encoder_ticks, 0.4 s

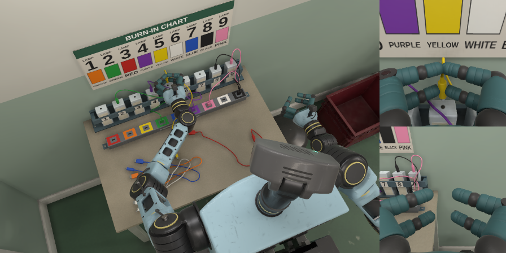R joints -49 26 16 125 53 7 67, 419 -362 976, 100 0 -9, 1 -100 0, 22, tips 19 -19 109, 19 19 109, -19 19 109, -19 -19 109. L joints 39 10 -63 67 121 49 12, 685 48 987, 100 -1 0, -1 -100 -1, 0, tips 19 5 108, 19 -7 108, -19 -11 108, -19 11 108. Torso joints 773. Base. Camera -38 223 2125, 39 -14 -91, -37 -93 -1
1489,2349,2225,3465,2650,2132,2808,22,19,-19,109,19,19,109,-19,19,109,-19,-19,109,2492,2163,1329,2806,3425,2600,2181,0,19,5,108,19,-7,108,-19,-11,108,-19,11,108,773,0,0,2048

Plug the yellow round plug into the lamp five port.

1490,2349,2225,3465,2651,2132,2808,22,19,-19,109,19,19,109,-19,19,109,-19,-19,109,2501,2159,1366,2825,3631,2577,1986,0,19,1,105,19,0,103,-19,-4,103,-19,4,103,773,0,0,2048
